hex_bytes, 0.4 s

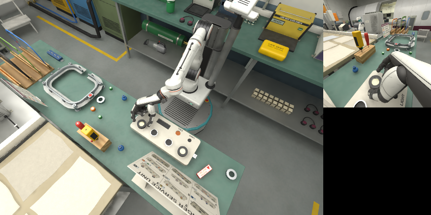R -116 839 381, -21 78 -58, -94 -1 33, 46, tips 21 20 177, 21 113 178, 9 61 105, -14 58 92, -30 57 83. Base. Camera 926, 1 87 49, 100 -1 0

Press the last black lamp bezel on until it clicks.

8679447818036007FFA978008008008008008008008008008017F28137FA7F17FF800800800
